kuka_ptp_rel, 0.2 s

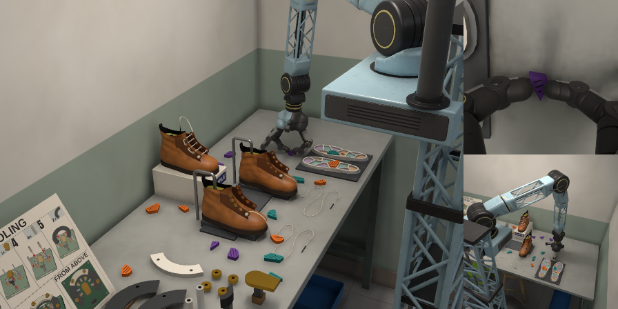R joints 37 70 3 106 -6 3 -42, 539 -316 15, 5 1 -100, 98 22 5, 11, tips 0 -21 158, 30 108 170, 0 13 160, -30 108 169. Torso joints 794. Camera -323 1329 945, 51 -74 -45, -83 -55 -3

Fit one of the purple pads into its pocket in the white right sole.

PTP_REL {A1 2.47, A2 -1.65, A3 0.40, A4 2.46, A5 -3.92, A6 -0.46, A7 -3.90}
GRIP(0.0)
SET_middle({middle_x 0.0, middle_y 1.3, middle_z 0.5})
